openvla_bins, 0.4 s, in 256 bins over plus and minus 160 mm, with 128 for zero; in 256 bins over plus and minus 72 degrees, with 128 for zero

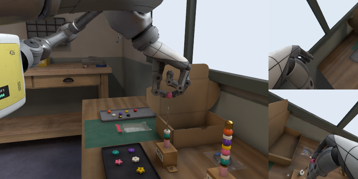R 89 18 501, 0 94 35, 100 0 2, 2, tips 18 38 122, 19 65 123, 7 48 67, -11 46 60. L -33 -277 1103, -1 97 23, -100 0 -2, 104, tips 9 10 133, 25 -112 135, 6 -113 135, -11 -113 131. Camera 323, 0 -97 -23

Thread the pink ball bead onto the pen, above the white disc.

128 144 132 128 128 128 0 128 128 128 128 128 128 128 128 128 128 128 128 128 128 128 128 128 128 255 128 128 128 128 128 128 128 128 128 128 128 128
